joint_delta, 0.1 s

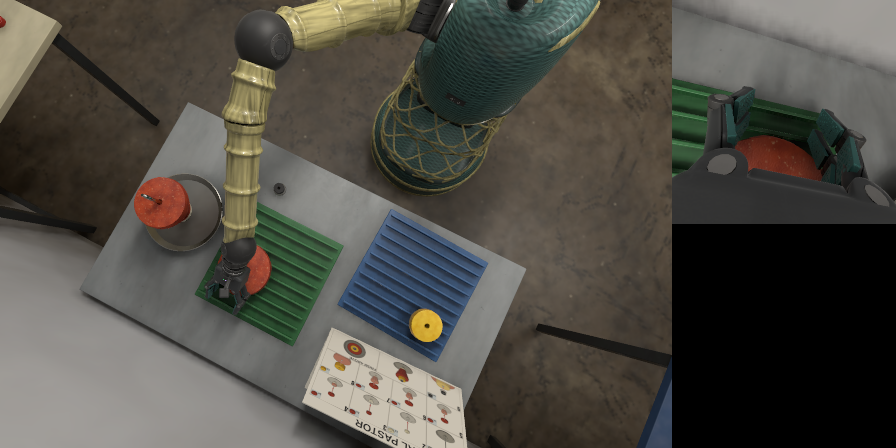R joints 125 22 22 79 99 18 55, 1040 -280 60, 68 2 -74, 2 -100 0, 80. Torso joints 467. Base. Camera 815 -28 1229, -11 -8 -99, -51 86 -1

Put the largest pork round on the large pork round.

R513496483522480489530499 B500500500
